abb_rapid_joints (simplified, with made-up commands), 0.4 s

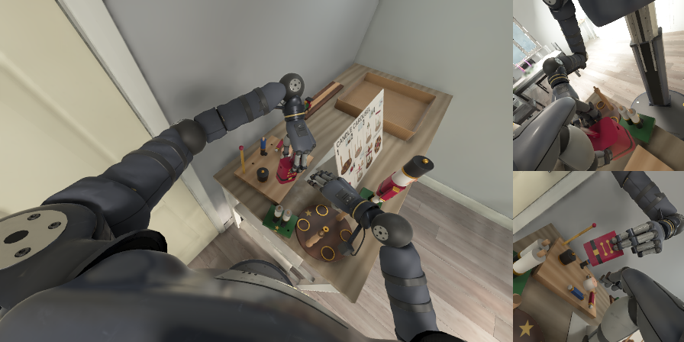R joints -9 24 -12 131 40 -56 -40, 434 -118 171, 48 11 -87, 44 83 35, 96, tips 15 -12 123, 21 106 124, 4 106 125, -13 107 122, -28 104 102. L joints 66 14 -62 73 104 -103 -77, 468 13 247, -13 4 -99, 75 66 -7, 39, tips 15 -19 124, 24 -73 125, 8 -73 125, -10 -43 56, -22 -42 51. Torso joints 797. Base. Head 17 56. Camera 118 21 696, 53 16 -83, 29 -96 0
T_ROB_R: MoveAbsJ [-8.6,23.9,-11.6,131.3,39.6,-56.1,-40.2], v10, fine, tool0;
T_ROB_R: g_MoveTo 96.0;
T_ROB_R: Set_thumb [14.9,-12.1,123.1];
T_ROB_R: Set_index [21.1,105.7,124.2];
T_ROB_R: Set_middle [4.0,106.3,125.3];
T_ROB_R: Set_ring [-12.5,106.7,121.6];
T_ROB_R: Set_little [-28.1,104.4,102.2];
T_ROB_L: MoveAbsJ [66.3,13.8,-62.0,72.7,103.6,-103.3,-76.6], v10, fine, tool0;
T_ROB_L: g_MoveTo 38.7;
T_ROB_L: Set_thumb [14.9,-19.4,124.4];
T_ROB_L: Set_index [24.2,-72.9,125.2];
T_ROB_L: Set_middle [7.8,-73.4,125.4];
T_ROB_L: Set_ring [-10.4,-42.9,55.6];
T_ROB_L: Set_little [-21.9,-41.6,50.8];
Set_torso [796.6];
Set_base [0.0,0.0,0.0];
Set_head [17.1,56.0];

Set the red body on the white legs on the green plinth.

T_ROB_R: MoveAbsJ [-8.7,23.9,-11.7,131.2,39.6,-55.9,-40.3], v10, fine, tool0;
T_ROB_L: MoveAbsJ [72.5,14.4,-72.1,80.9,114.2,-103.9,-83.2], v150, fine, tool0;
T_ROB_L: g_MoveTo 24.2;
T_ROB_L: Set_thumb [19.8,-61.5,108.3];
T_ROB_L: Set_index [21.2,-50.8,118.3];
T_ROB_L: Set_middle [5.9,-50.6,116.5];
T_ROB_L: Set_ring [-10.6,-43.3,55.4];
T_ROB_L: Set_little [-21.5,-41.6,50.7];
